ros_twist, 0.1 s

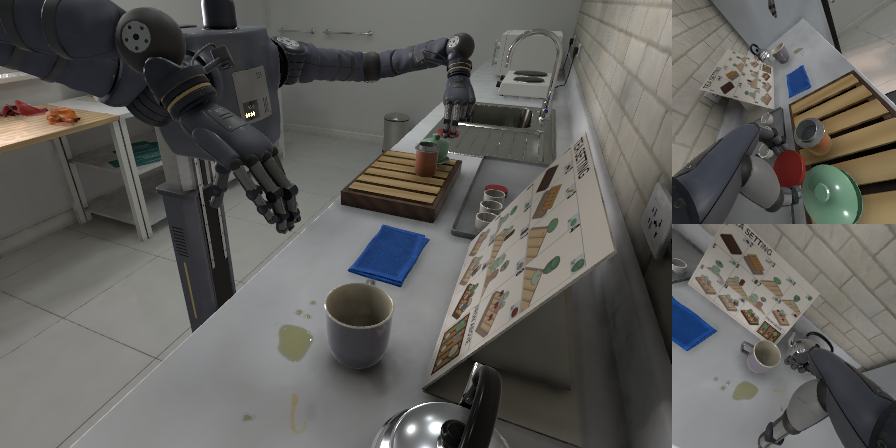R 388 -412 1125, 0 0 -100, 100 0 0, 96, tips 15 -12 123, 21 106 124, 4 106 125, -13 107 122, -28 104 102. L 519 320 1055, 1 0 -100, -25 97 0, 52, tips 15 -14 124, 24 -80 126, 6 -81 126, -10 -43 56, -22 -42 51. Base. Camera 681 -808 1364, -35 80 -48, 92 40 0

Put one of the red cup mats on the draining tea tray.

right_twist: {linear: {x: 0.000, y: 0.000, z: 0.000}, angular: {x: 0.00, y: 0.00, z: 0.00}}
right_gripper: {position: 0.096}
right_thumb: {thumb_x: 0.000, thumb_y: 0.000, thumb_z: 0.000}
right_index: {index_x: 0.000, index_y: 0.000, index_z: 0.000}
right_middle: {middle_x: 0.000, middle_y: 0.000, middle_z: 0.000}
right_ring: {ring_x: 0.000, ring_y: 0.000, ring_z: 0.000}
right_little: {little_x: 0.000, little_y: 0.000, little_z: 0.000}
left_twist: {linear: {x: -0.244, y: 0.057, z: 0.021}, angular: {x: 0.00, y: 0.00, z: -1.01}}
left_gripper: {position: 0.037}
left_thumb: {thumb_x: 0.000, thumb_y: 0.000, thumb_z: 0.000}
left_index: {index_x: 0.000, index_y: 0.000, index_z: 0.000}
left_middle: {middle_x: 0.000, middle_y: 0.000, middle_z: 0.000}
left_ring: {ring_x: 0.000, ring_y: 0.000, ring_z: 0.000}
left_little: {little_x: 0.000, little_y: 0.000, little_z: 0.000}
cmd_vel: {linear: {x: 0.000, y: 0.000}, angular: {z: 0.00}}
